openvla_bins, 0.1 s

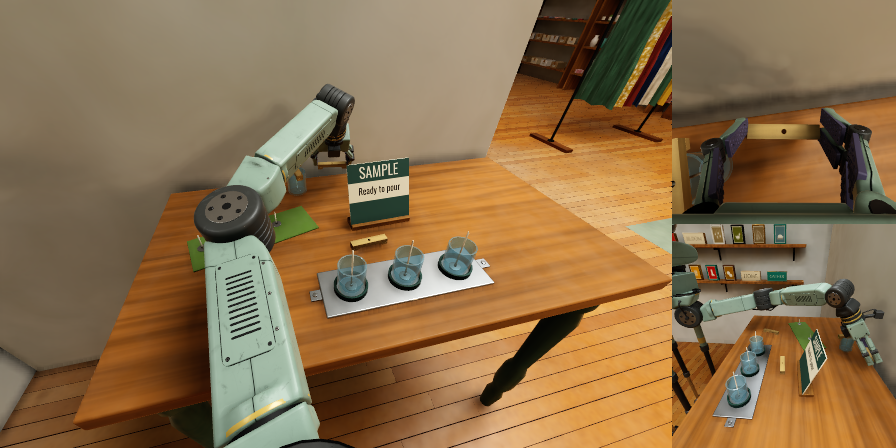R -13 -195 841, -4 28 96, 100 -5 6, 87. Base. Camera 1289, 0 -78 -63

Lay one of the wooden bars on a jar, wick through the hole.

129 119 112 128 127 128 173 128 128 128
